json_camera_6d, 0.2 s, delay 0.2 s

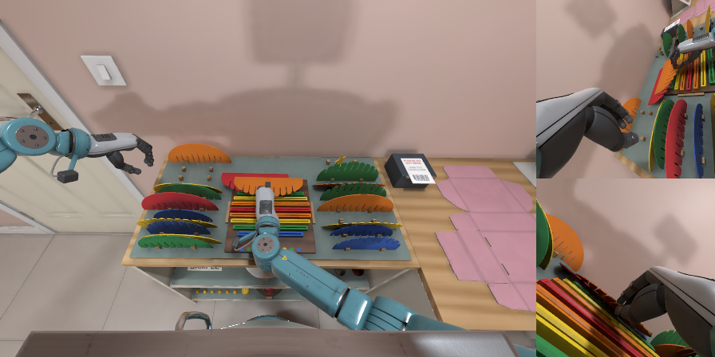R -12 53 701, 3 -10 99, 1 -100 -10, 0, tips 15 41 124, 21 55 125, 4 56 125. L -341 -34 584, 9 53 84, -64 68 -35, 19, tips 15 -30 125, 21 -64 125, 4 -64 125. Base. Head 0 52. Camera 655, 0 -61 -79
{"right": {"position": [-0.012, 0.053, 0.701], "rotation": [-1.000, -0.015, 0.026, 0.012, -0.995, -0.098], "gripper": 0.000, "thumb": [0.015, 0.041, 0.124], "index": [0.021, 0.055, 0.125], "middle": [0.004, 0.056, 0.125]}, "left": {"position": [-0.341, -0.034, 0.584], "rotation": [0.760, 0.511, -0.402, -0.644, 0.678, -0.355], "gripper": 0.019, "thumb": [0.015, -0.030, 0.125], "index": [0.021, -0.064, 0.125], "middle": [0.004, -0.064, 0.125]}, "base": [0.000, 0.000, 0.000], "head": [-0.001, 0.908]}

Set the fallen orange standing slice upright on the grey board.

{"right": {"position": [-0.010, 0.039, 0.691], "rotation": [-0.999, -0.025, 0.021, 0.025, -1.000, 0.006], "gripper": 0.000, "thumb": [0.016, 0.051, 0.121], "index": [0.020, 0.048, 0.123], "middle": [0.004, 0.052, 0.123]}, "left": {"position": [-0.341, -0.034, 0.584], "rotation": [0.760, 0.511, -0.402, -0.644, 0.678, -0.355], "gripper": 0.020, "thumb": [0.015, -0.030, 0.125], "index": [0.021, -0.065, 0.125], "middle": [0.004, -0.065, 0.125]}, "base": [0.000, 0.000, 0.000], "head": [-0.003, 0.907]}
